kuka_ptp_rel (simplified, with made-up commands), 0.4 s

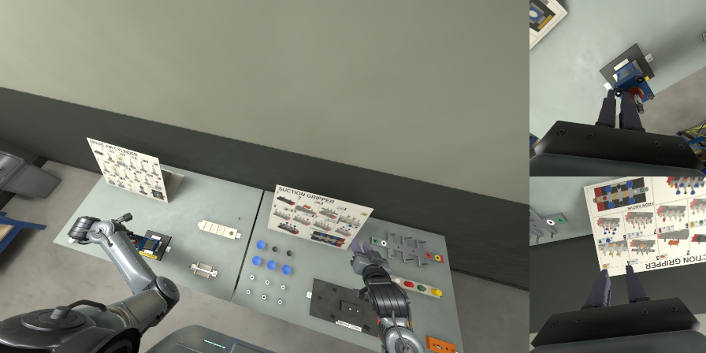R joints -38 12 11 136 -20 -51 26, 363 -300 314, 71 0 -71, 0 100 -1, 30. L joints -1 3 64 92 30 -94 40, 165 624 172, 0 0 -100, -72 -69 -1, 13. Torso joints 700. Base. Head 15 64. Camera 220 16 992, 42 11 -90, 26 -97 0

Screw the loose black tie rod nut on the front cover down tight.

L: PTP_REL {A1 0.05, A2 -0.10, A3 0.26, A4 0.06, A5 -1.10, A6 0.04, A7 -1.41}
L: GRIP(8.0)
